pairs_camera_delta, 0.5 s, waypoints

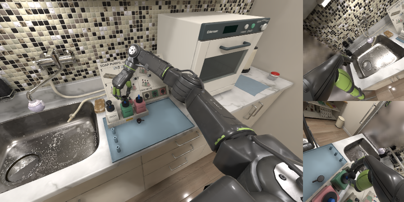R -140 -22 621, -3 75 66, -74 43 -52, 19, tips 14 30 124, 25 62 125, 6 64 125, -10 43 56, -22 41 51. L -532 91 105, 0 75 66, 47 58 -67, 96, tips 15 12 123, 21 -106 124, 4 -106 125, -13 -107 122, -28 -104 102. Base. Head -28 41. Camera 1406, 0 -75 -66

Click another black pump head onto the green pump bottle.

R: position x=+1 y=+7 z=+7 rotation rx=-0.1 ry=+0.3 rz=-0.2 grip=-15 thumb thumb_x=+4 thumb_y=+24 thumb_z=-9 index index_x=-3 index_y=-14 index_z=-5 middle middle_x=+0 middle_y=-13 middle_z=-5 ring ring_x=+0 ring_y=-1 ring_z=+0 little little_x=+1 little_y=-1 little_z=+1 | L: position x=+0 y=-1 z=+1 rotation rx=-0.1 ry=-0.1 rz=+0.1 | base forward=+0 left=+0 turn_left=+0.0
